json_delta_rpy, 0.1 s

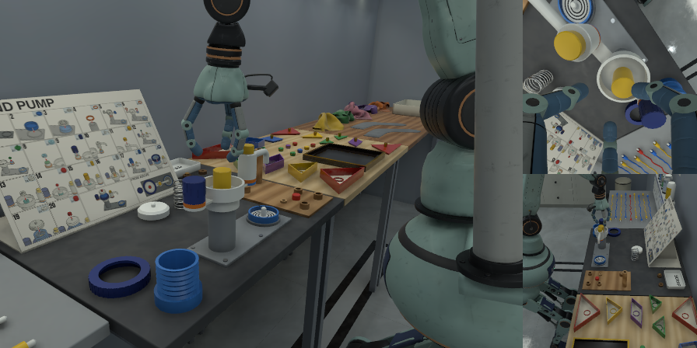R 342 177 203, 9 -2 -100, -30 95 -5, 57, tips 0 -36 147, 32 18 147, -31 19 147. Base. Camera -79 701 376, 50 -81 -31, -84 -54 4

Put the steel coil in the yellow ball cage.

{"arm": {"position": {"x": 19.9, "y": -10.3, "z": -6.4}, "rotation": {"roll": -0.1, "pitch": 0.5, "yaw": -2.5}}}
